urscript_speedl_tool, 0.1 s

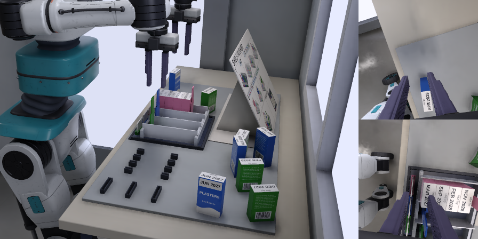R -51 497 1351, 1 100 0, 97 -1 -25, 38. L 29 469 1648, 0 100 -1, 93 -1 -36, 38. Base. Camera 632, 2 42 91, 100 -5 0

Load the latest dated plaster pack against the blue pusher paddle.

speedl(in_tool([-0.090, 0.131, -0.174, 0.03, -0.02, 1.10]), a=5) # right
rq_move(180) # right
speedl(in_tool([-0.010, 0.003, 0.000, 0.00, 0.00, 0.00]), a=5) # left
rq_move(180) # left
set_base([0.000, 0.000, 0.00])
